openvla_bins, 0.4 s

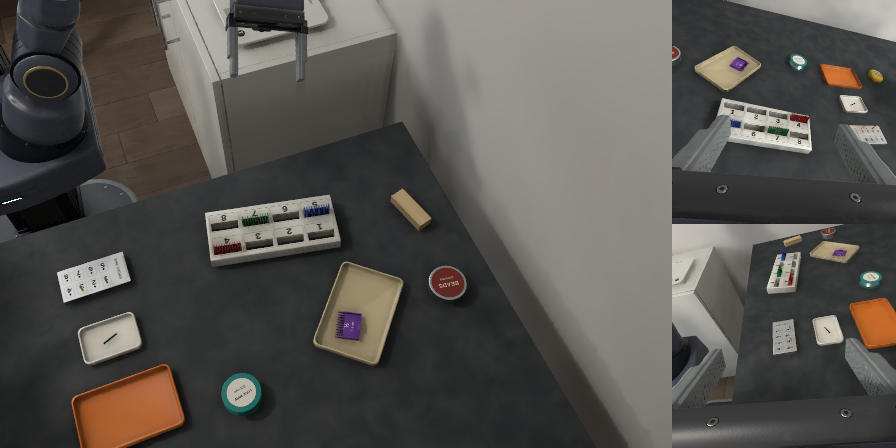R -585 62 839, 78 -6 62, 37 85 -37, 110. L -108 -242 1048, 2 100 -3, -95 0 -32, 96. Camera 1016, 4 -52 -85

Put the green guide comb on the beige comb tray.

128 128 128 128 128 128 255 115 200 147 161 144 120 148
